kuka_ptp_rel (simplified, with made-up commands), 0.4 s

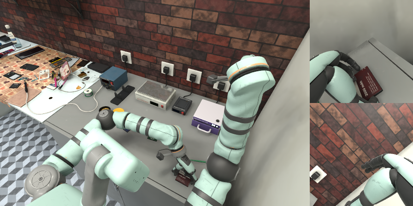R joints 133 37 4 74 136 143 130, 684 -232 1173, 50 0 -86, 86 0 50, 81, tips 13 -10 103, 18 89 104, 3 90 105. L joints 125 29 -74 87 133 -67 12, 482 -165 766, -26 1 -97, 3 100 0, 41, tips 13 -3 97, 12 -76 98, 5 -36 63. Torso joints 8. Camera 156 -223 1488, 63 36 -68, 49 -87 -1

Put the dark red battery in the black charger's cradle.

R: PTP_REL {A1 0.08, A2 -0.06, A3 0.08, A4 -0.18, A5 0.01, A6 -0.19, A7 0.03}
L: PTP_REL {A1 -0.20, A2 -0.12, A3 -0.05, A4 -0.13, A5 -0.18, A6 0.07, A7 -0.15}
L: GRIP(37.5)
L: SET_thumb({thumb_x -0.3, thumb_y -2.9, thumb_z -2.9})
L: SET_index({index_x 0.5, index_y 2.5, index_z -3.8})
